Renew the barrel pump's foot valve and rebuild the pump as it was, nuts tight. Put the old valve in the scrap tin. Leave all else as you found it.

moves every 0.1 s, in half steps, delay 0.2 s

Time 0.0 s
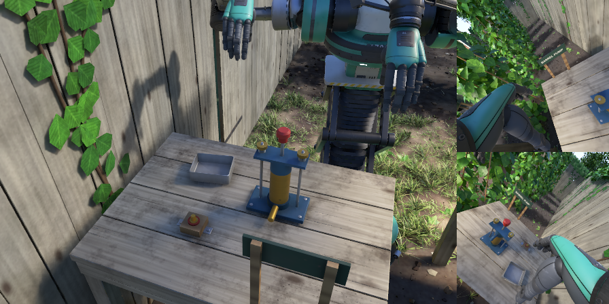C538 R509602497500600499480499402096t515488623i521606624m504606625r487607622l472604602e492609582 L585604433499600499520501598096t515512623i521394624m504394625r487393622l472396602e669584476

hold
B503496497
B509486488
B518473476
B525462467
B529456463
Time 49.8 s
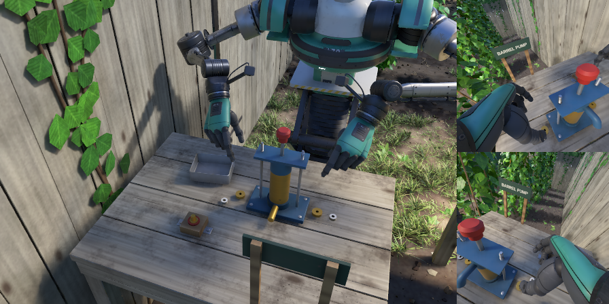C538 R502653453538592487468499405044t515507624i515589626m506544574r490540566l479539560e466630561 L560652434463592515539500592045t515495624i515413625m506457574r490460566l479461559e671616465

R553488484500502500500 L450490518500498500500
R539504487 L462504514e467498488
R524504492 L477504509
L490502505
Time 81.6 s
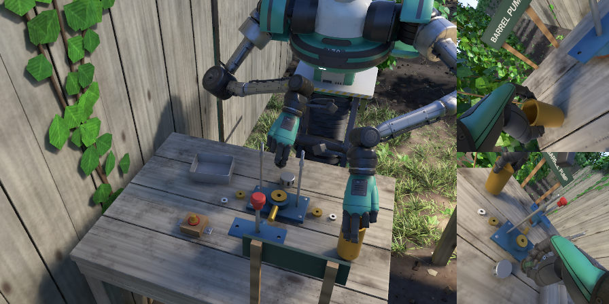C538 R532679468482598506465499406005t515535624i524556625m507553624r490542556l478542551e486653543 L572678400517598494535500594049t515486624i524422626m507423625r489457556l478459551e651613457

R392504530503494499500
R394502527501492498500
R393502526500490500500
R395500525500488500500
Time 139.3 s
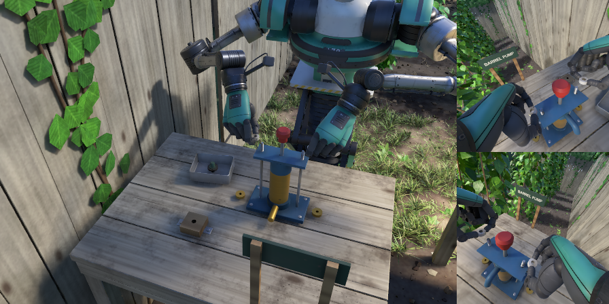C538 R515649451536593492478500402006t518532606i518561608m506545563r490543556l478542551e470635552 L548649439467593518548500588006t518468606i518438608m506456565r490458558l479459552e660615460

Rm500499503r500499502l501499502
Rm500499503
hold
hold
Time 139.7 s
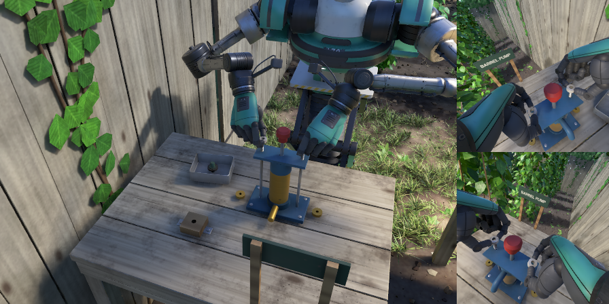C538 R519650450537593492478500402006t518531606i518561608m506544564r490542557l478541552e472637549 L544649440467593518548500588007t518469606i518439607m506456566r490458559l479460554e657615459

R497504501498500503500 L500504500500500504500
R497508501496500507500 L500510500500500507500
R497512501 L502514501500500504500
R499516502 L502516501
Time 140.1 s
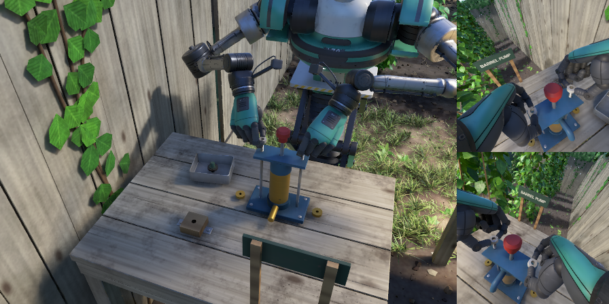C538 R518650450535593491478499402006t518531606i518561608m506544566r490542558l478541553e471637549 L544650440465592517548501588007t518469606i518439607m506456567r490458559l479460554e658615459

R499524502499500502500e497500508 L500524500
R500530500 L500530500
R500526500500500500500 L500526500
R500520500 L500518500
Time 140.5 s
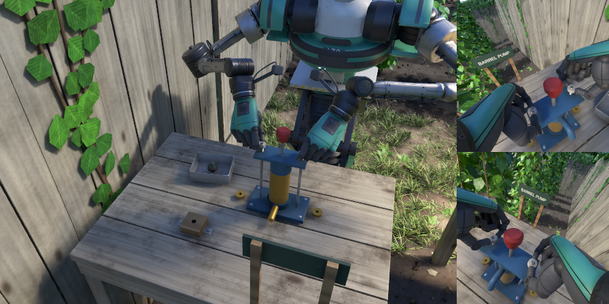C538 R518655450533594490478497402006t518531606i518561608m506544566r490542558l478541553e471637551 L544654440464592517548502588007t518469606i518439607m506456567r490458559l479460554e659618460

hold
hold
R500502500m500500501r500500501l500499501
L500502500
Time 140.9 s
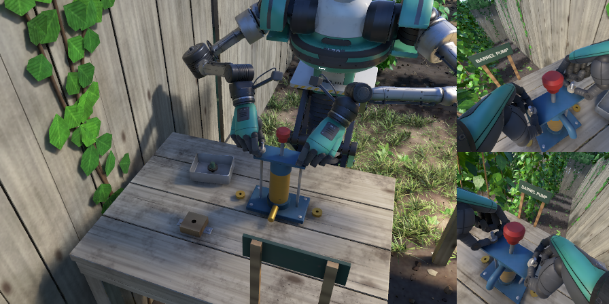C538 R518658450533594490478497402006t518531606i518561608m506544566r490542558l478541553e471638552 L544657440464592517548502588006t518469606i518439607m506456567r490458559l479460554e659619460

hold
Rt500502499
Rt500501500i500498499 Li500501500
Rt499500500i500499500 Li500501500
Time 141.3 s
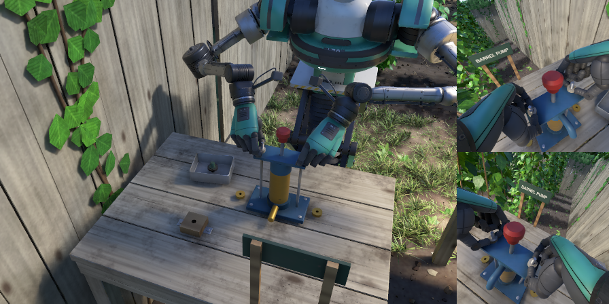C538 R518658450533594490478497402006t518531606i518561608m506544567r490542559l478540554e471638552 L544658440464592517548502588006t518469606i518439607m506456567r490458559l479460554e659620460

Rt500499500i500501500 Lt500501500i500499500
Rt500498500i500502500 Lt500502500i500498500
Rt500497501i500502500 Lt500503501i500497500
Rt500496501i500503500 Lt500504501i500497500
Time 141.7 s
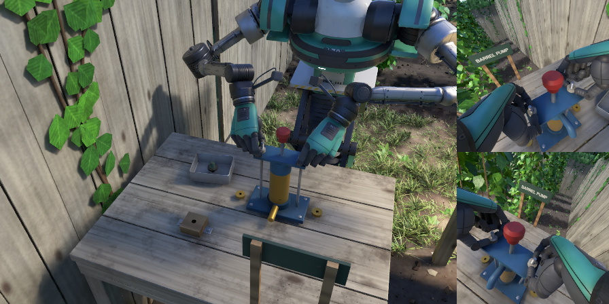C538 R518658450533594490478498402007t518531606i518562608m506544567r490542559l478540554e471638552 L544658440464592517548502588007t518469606i518438608m506456567r490458559l479460554e659620460

Rt499495501i499504500 Lt499505501i499497500
Rt499495501i499504500 Li499497500
Rt499495500 Li499499500
Lt499502501
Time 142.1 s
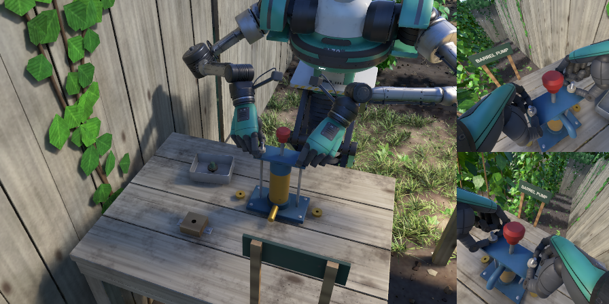C538 R518658450533594490478498402012t518527606i518566608m506544567r490542559l478540554e471638552 L544658440464592517548502588013t518473606i517434607m506456567r490458559l479460554e659620460

R502492501i500501500 L500492500
R502474501t499500500i500499499m500500507r500498507l501499506 L500474500
R502454501t500503500i501496499m500499506r500498506l501499505 L500454500t499500500m500500502r500501501l500500501
R502446501t500506499i501494498m500500502r500500501l501500501 L502444501t500499500m500501504r500502503
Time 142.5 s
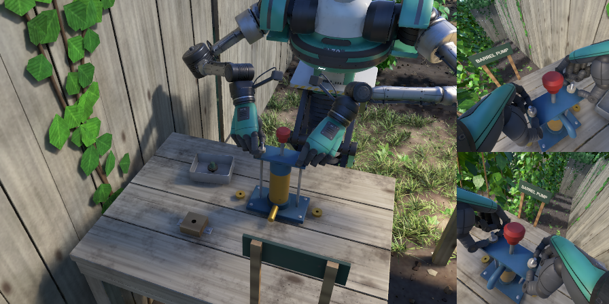C538 R518657450533594490478498402017t517523606i517568608m506544567r490542560l478540554e471638552 L544657440464592517548502588015t517475607i517433607m506456567r490458559l479460554e659619460

R503452502t500501500i500501500m500500502r500500502l500500501 L502452501m500501505r500502503l500500502
R503466499t500500501 L500466500m500500505r500502503
R501482498t500499501r500500502 L497482501r500500502l500500502
R500492500 L498492499r500500502
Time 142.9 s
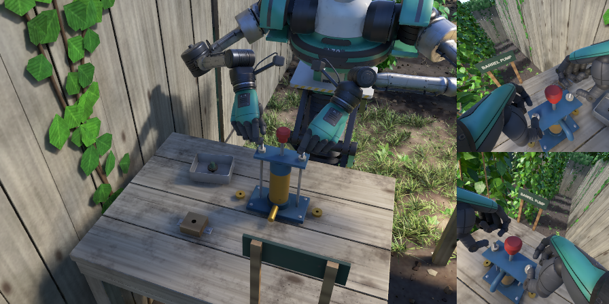C538 R519647450533594490478497402012t517527606i518565607m506543573r490540565l479539558e471635549 L544646440464592517548502588014t517474607i517433607m506457571r490460562l478460555e658615459

L500498500m500500501r500500502l500500502
Lr500500502
hold
Lt500500501i499498502
Lt501506509i498491511
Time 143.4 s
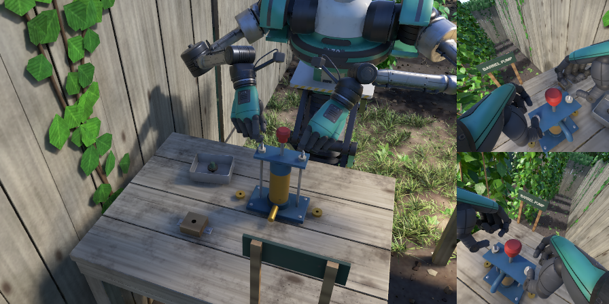C538 R519645450533594490478497402013t517527607i517567607m506543574r490540566l479539559e471635548 L544645440464592517548502588014t517474607i517433608m506457574r490460565l478460558e658614459

Lt502520516i498477517l500500501
Lt501530515i499469513
Lt498530507i500476505l501501501
Li501485499l501501501
Lt497509499
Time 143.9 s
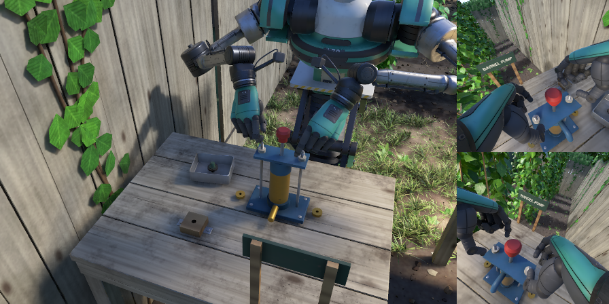C538 R519646450533594490478498402013t517527607i517567607m506543574r490540566l479539559e471635548 L544645440464592517548502588044t519492623i515409625m506457574r490460566l478460559e658614459

Li500497499
hold
Rt500500501i499501503
Rt501494508i498509511
Rt501484516i497523517
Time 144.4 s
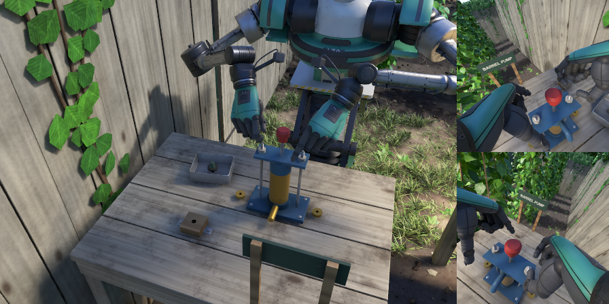C538 R519646450533594490478498402013t517527607i517567607m506543574r490540566l479539559e471635548 L544645440464592517548502588071t515512623i515395624m506456574r490460566l479461560e658614459

Rt499469516i499531513
Rt497470508i500524505
Rt498478500
Rt498490498i500506499
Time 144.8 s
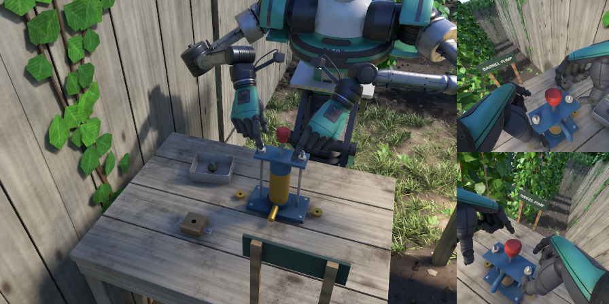C538 R519646450533594490478498402042t518510623i514591625m506543574r490540566l479539559e471635548 L544645440464592517548502588071t515512623i515395624m506456574r490460566l479461560e658614459

Rt499496499
hold
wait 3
R481498507t500505501i500495501 L519498493t500490501i500505501
R460498514t500511501i500489501 L540498486t500485501i500511501
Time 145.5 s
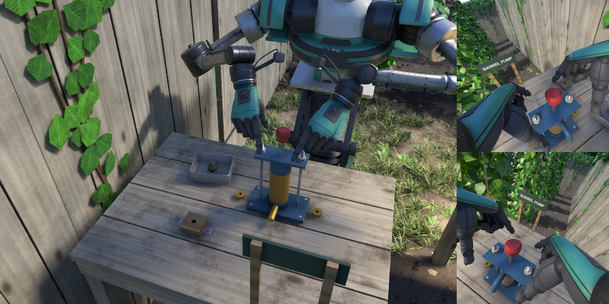C538 R519646450533594490478498402070t515488623i515604624m506543574r490540566l479539559e471635548 L544645440464592517548502588071t515512623i515395624m506456574r490460566l479461560e658614459

R441516521t500512501i500488501 L559516479t500485501i500512501
R437542524499500497500t500513500i500492499 L566540476502500501500t500488500i500509499
R455574514500500493500t500512500i500492499 L547572483t500487500i500509499
R479596503501500491500t500512500i500490500 L522596492503500502500t500487500i500511500
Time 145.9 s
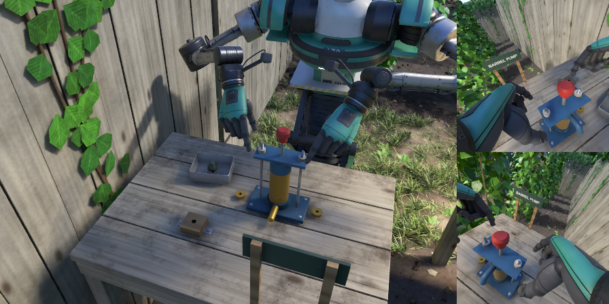C538 R509648453533594490478498402052t515500624i515591626m506543574r490540566l479539559e468633554 L554647436464592517548502588049t515497624i515408626m506456574r490460566l479461560e665614461

R491608499502500494500t500512500i500488500 L509610497t500488500i500513500
R495610497502500494500t500511500i500488500 L508610495503498499500t500492500i500512500
R498610499499500494500t500509500i500495500e513526513 L507608497502500501500t500499500i500503500r500499500
R500604500499502494500t500502500i500495500e515524510 L506604499502500501500t500494499i500506499m500500498r500499498l500500498
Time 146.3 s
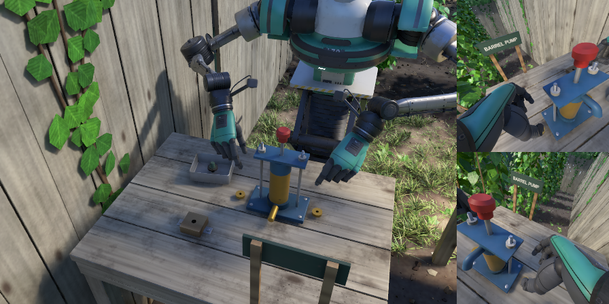C538 R504672454539592491478500402029t515516624i515577625m506543574r490540566l479539559e469638564 L559671434464591519548500588025t515481624i515424625m506456574r490460566l479461560e671623466

R499588502t500502500 L504588500t500499500i500503500m500500501r500499500l500501500
R500570500500500500500i500496500 L502570501t500499500m500500501l500501500
R500548500t501506499i501493499m500500499r500500499l500500499 L499548502t501495499i501507499m500500499r500500499l500500499
R500528500t500501500i500498500m500500501r500500501l500500501 L500528500t500499500i500501500m500499500r500500501l500499500
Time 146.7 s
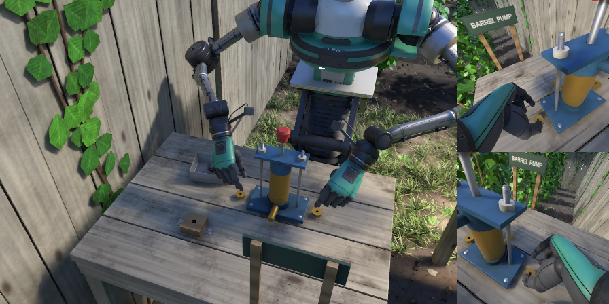C538 R504691454542590491478500402022t515520624i515572626m506543574r490540566l479539559e473643565 L560691434463591520548500588021t515478624i515428625m506457574r490459565l479461559e670630468

R500512500i500501500m500500501l500500501 L501512498t500501500i500499500m500500501
Rr500500501
hold
hold
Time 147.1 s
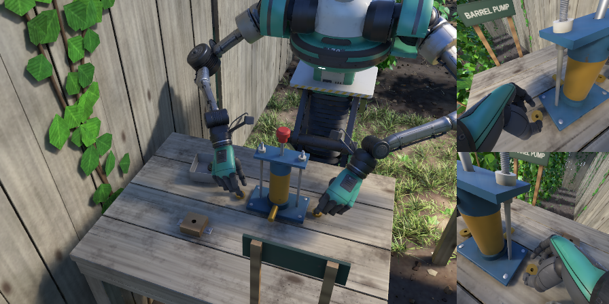C538 R504695454541591491478500402021t515522624i515571625m506543575r490540567l478539560e474644565 L559695434463591520548500588020t515478624i516429625m506457575r490459566l478460559e669632469

hold
R493506503 L499514502
R486516503 L499530502
R488524504 L500532500
R493524503 L499522497t500498500i499501500
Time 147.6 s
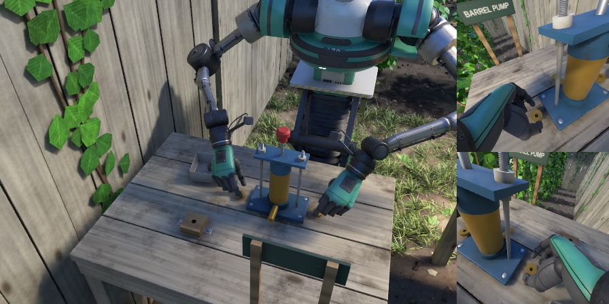C538 R503696454541591491478500402021t515521625i515571625m506543575r490540567l478539560e474644565 L559697434463591520548500588020t515478624i516429625m506457575r490459566l478460559e669632469

R497518501 L500510500t500496500i499504500
R500512500
Lt500496500i500504500
Lt500497500i500504500
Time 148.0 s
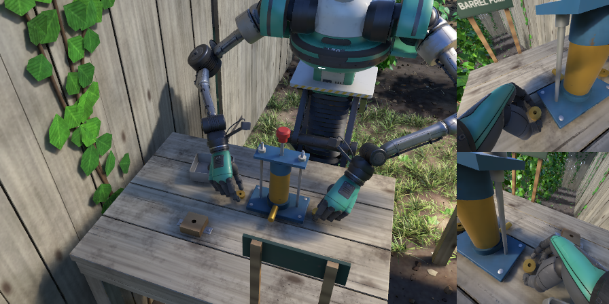C538 R502701454541591491478500402021t515521625i515571625m506543575r490540567l478539560e474645566 L559701434463591520548500588017t515476624i515430625m506457575r490459566l478460559e667634469

R500500500t500504500i500497500 Lt500497500i500505500
Rt500506500i500495500 L500500500t500499500i501502500m500500499
Lt500494498i501506498m500500497r500500498l501500499
Rt500505500i500495500 Lt500491498i501508498r500500497l501500497
